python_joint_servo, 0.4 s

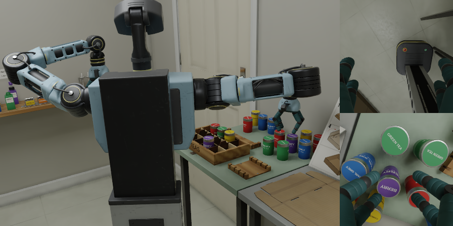R joints 61 106 -71 101 -83 79 117, 333 -553 115, 1 2 -100, 52 85 2, 44, tips 19 -30 131, 19 30 131, -19 30 131, -19 -30 131. L joints 139 63 -111 125 -59 98 -30, 346 222 293, 0 0 -100, 0 -100 0, 112, tips 19 66 131, 19 -66 131, -19 -66 131, -19 66 131. Torso joints 667. Base. Camera -1002 -151 649, 95 6 -31, 5 -100 -7
right.servo_j([1.062, 1.847, -1.234, 1.763, -1.451, 1.382, 2.046])
right.gripper.move(0.044)
right.move_thumb(0.019, -0.030, 0.131)
right.move_index(0.019, 0.030, 0.131)
right.move_middle(-0.019, 0.030, 0.131)
right.move_ring(-0.019, -0.030, 0.131)
left.servo_j([2.433, 1.108, -1.937, 2.187, -1.031, 1.702, -0.525])
left.gripper.move(0.112)
left.move_thumb(0.019, 0.066, 0.131)
left.move_index(0.019, -0.066, 0.131)
left.move_middle(-0.019, -0.066, 0.131)
left.move_ring(-0.019, 0.066, 0.131)
torso.move(0.667)
base.move(0.000, 0.000, 0.000)

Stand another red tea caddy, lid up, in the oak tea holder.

right.servo_j([1.023, 1.718, -1.205, 1.298, -1.439, 1.410, 2.049])
right.move_ring(-0.019, -0.031, 0.131)
left.servo_j([2.433, 1.107, -1.937, 2.187, -1.031, 1.702, -0.525])
